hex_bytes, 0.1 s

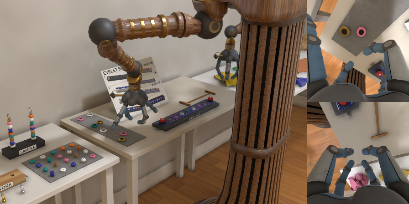R 478 795 2409, 0 100 0, 25 0 97, 42, tips 0 -31 179, 31 1 179, 0 31 179, -31 0 179. L -85 857 1843, 0 100 0, -70 0 72, 46, tips 0 33 163, 144 0 159, 0 -33 162, -146 0 157. Base. Camera 942, 0 38 93, 100 -1 0

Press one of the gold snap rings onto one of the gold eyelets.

800800800800800800CA0800800800800800800800800800800800800842803807803800781C39800800800800800800800800800800800800800800800
